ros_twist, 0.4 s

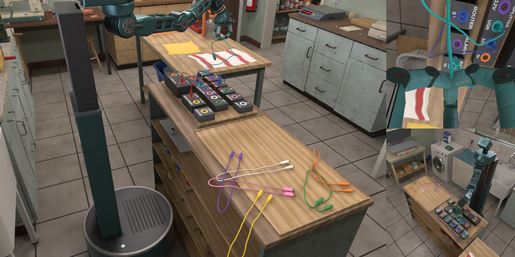R 680 225 1171, -1 0 -100, -94 34 1, 0, tips 0 -5 135, 7 4 136, -8 5 137. Base. Camera -180 -1329 1717, 34 77 -54, 92 -40 1

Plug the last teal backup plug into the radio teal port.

twist: {linear: {x: -0.002, y: 0.001, z: 0.080}, angular: {x: 0.00, y: 0.00, z: 0.00}}
gripper: {position: 0.002}
thumb: {thumb_x: 0.000, thumb_y: 0.000, thumb_z: 0.000}
index: {index_x: 0.000, index_y: 0.000, index_z: 0.000}
middle: {middle_x: 0.000, middle_y: 0.000, middle_z: 0.000}
cmd_vel: {linear: {x: 0.000, y: 0.000}, angular: {z: 0.000}}
